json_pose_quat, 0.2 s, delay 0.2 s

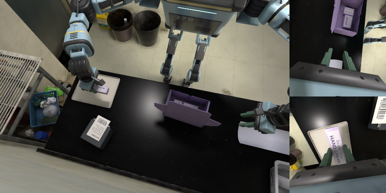R 558 -411 130, 0 0 -100, 100 3 0, 35. L 558 305 200, -3 -42 -91, -100 7 0, 35. Base. Camera 845 -9 941, -35 -16 -92, -28 96 -5
{"right": {"position": [0.558, -0.411, 0.130], "rotation": [0.001, -0.696, -0.718, 0.000], "gripper": 0.035}, "left": {"position": [0.558, 0.305, 0.200], "rotation": [0.157, 0.667, -0.713, 0.149], "gripper": 0.035}, "base": [0.000, 0.000, 0.000]}

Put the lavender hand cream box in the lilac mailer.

{"right": {"position": [0.533, -0.287, 0.132], "rotation": [0.002, -0.707, -0.707, 0.001], "gripper": 0.032}, "left": {"position": [0.557, 0.305, 0.200]}}
